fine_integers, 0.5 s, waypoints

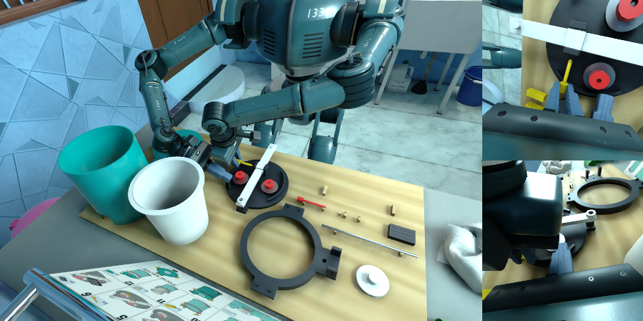R 469 -72 45, -6 86 -50, 100 8 1, 0. L 399 -76 47, -30 1 -95, 95 -1 -30, 12. Base. Camera 874 213 583, -62 -36 -70, -42 90 -9
46851,-7216,4463,-15091,-16424,-8769,0,39897,-7625,4663,-20673,-20421,3053,1241,0,0,0

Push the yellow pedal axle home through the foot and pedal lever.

46790,-7235,4167,-15129,-16450,-8705,39,39975,-6659,4742,-20469,-20729,3192,10,-8,6,0
